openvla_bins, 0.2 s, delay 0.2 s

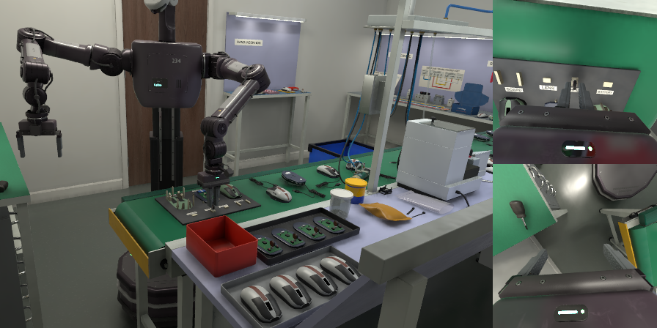R -731 -37 1392, -6 95 32, 97 -2 23, 110. L -124 143 1439, -6 95 31, -82 13 -56, 15. Base. Camera 642, 6 -95 -32

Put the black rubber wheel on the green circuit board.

128 128 128 128 128 128 255 127 130 129 128 128 128 34 128 128 128
